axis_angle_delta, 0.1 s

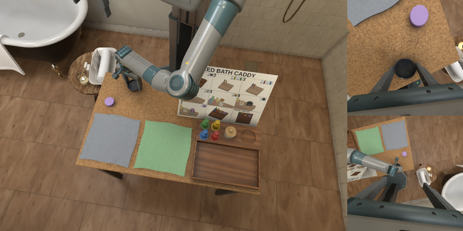R 390 -177 1301, 0 0 -100, 0 -100 0, 128. L 388 -88 821, 0 0 -100, 1 -100 0, 75. Base. Camera 824 390 1858, -34 -17 -92, -49 87 2

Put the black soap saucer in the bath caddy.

right position: 0.0 0.0 0.0; rotation: -0.77 -0.61 -0.20 0.1
left position: 0.0 0.0 0.8; rotation: -0.68 0.47 -0.56 0.1; gripper: 6.6
